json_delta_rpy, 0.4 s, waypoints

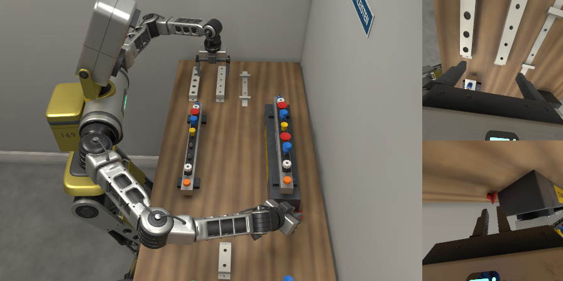R 641 -313 61, 65 49 -58, -61 80 0, 19. L 422 360 132, 0 0 -100, 99 -12 0, 110. Base. Camera 354 -1013 1113, 3 70 -71, 100 -5 -2

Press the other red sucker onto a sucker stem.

{"right": {"position": {"x": 10.1, "y": 8.4, "z": -13.1}, "rotation": {"roll": -0.4, "pitch": 0.0, "yaw": 0.7}}, "left": {"position": {"x": 0.3, "y": -0.2, "z": 0.1}, "rotation": {"roll": 0.0, "pitch": -0.1, "yaw": -0.9}}, "base": {"forward": -0.6, "left": 0.0, "turn_left": 0.0}}
